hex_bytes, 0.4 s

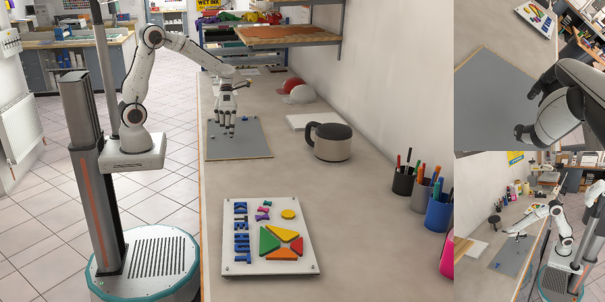R -3 687 1675, 0 100 -4, -2 -4 -100, 38, tips 21 25 177, 22 108 178, 8 61 106, -14 57 93, -30 55 85. Base. Camera 764, -2 43 90, 100 4 0

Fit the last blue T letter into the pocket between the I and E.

89E26B7E9811812764B8B800800800800800800800800800800800800800800800800800800
